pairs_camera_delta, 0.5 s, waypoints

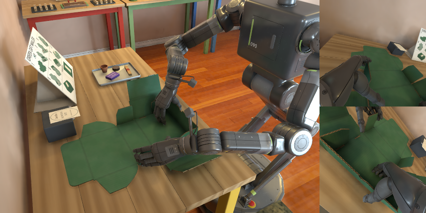R 51 36 1057, 27 66 70, -75 60 -27, 79, tips 15 1 125, 21 94 126, 4 94 125, -13 92 121, -27 91 109. L -28 137 868, -43 6 90, 85 -32 42, 96, tips 15 21 117, 21 -112 121, 4 -113 122, -13 -113 118, -28 -110 99. Base. Camera 1463, -1 -81 -59

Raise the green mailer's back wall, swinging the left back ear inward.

R: position x=+4 y=+8 z=+11 rotation rx=+1.9 ry=+0.7 rz=-1.2 grip=-3 thumb thumb_x=+1 thumb_y=+3 thumb_z=+1 index index_x=+0 index_y=+0 index_z=+0 middle middle_x=+0 middle_y=+0 middle_z=+0 ring ring_x=+0 ring_y=+0 ring_z=+0 little little_x=+0 little_y=+2 little_z=-1 | L: position x=+41 y=-40 z=-3 rotation rx=-0.2 ry=-0.3 rz=+0.1 grip=-1 thumb thumb_x=+1 thumb_y=-20 thumb_z=+6 index index_x=+0 index_y=+17 index_z=+5 middle middle_x=+0 middle_y=+8 middle_z=+2 ring ring_x=+0 ring_y=+4 ring_z=+2 little little_x=+0 little_y=+5 little_z=+3 | base forward=+0 left=+0 turn_left=+0.0
